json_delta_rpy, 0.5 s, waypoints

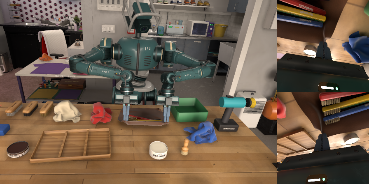R 548 -61 80, 39 0 -92, 0 100 0, 2. L 547 143 78, 39 0 -92, 1 100 0, 2. Base. Camera 1350 -55 604, -90 5 -43, 3 100 6

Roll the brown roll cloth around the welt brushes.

{"right": {"position": {"x": -15.8, "y": 0.5, "z": 13.1}, "rotation": {"roll": -0.4, "pitch": -6.5, "yaw": -0.3}, "grip": 0.04}, "left": {"position": {"x": -16.5, "y": 0.8, "z": 13.0}, "rotation": {"roll": -0.1, "pitch": -6.0, "yaw": 0.0}, "grip": 0.03}, "base": {"forward": 0.0, "left": -0.2, "turn_left": 0.0}}
